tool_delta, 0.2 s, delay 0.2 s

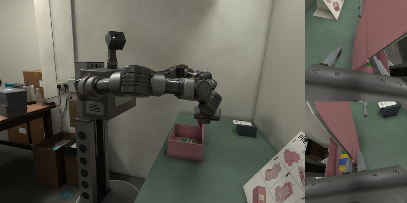R 268 289 848, 18 62 76, 97 0 -23, 8. L 327 291 1018, -26 62 -74, -94 0 33, 80. Base. Camera 493, 1 23 97, 100 -3 0

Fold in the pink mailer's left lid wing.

R500500501500500500498 L499503499498500502460 B500500500
